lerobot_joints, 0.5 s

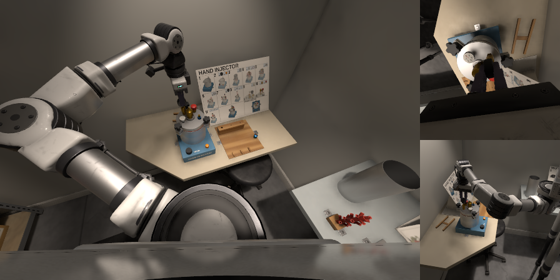R joints -67 106 82 103 73 94 34, 714 108 239, 1 0 -100, 95 31 1, 15. Torso joints 648. Base. Head -1 55. Camera 242 -1 625, 57 -1 -82, -2 -100 0
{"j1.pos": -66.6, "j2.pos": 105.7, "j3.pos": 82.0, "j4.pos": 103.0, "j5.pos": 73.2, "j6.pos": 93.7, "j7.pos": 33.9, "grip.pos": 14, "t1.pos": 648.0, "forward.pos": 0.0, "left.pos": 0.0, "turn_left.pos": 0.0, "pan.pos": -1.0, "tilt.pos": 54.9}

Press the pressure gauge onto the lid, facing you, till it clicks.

{"j1.pos": -66.6, "j2.pos": 104.7, "j3.pos": 83.2, "j4.pos": 103.6, "j5.pos": 74.3, "j6.pos": 92.6, "j7.pos": 33.7, "grip.pos": 0, "t1.pos": 648.0, "forward.pos": 0.0, "left.pos": -0.1, "turn_left.pos": 0.0, "pan.pos": -1.1, "tilt.pos": 54.9}
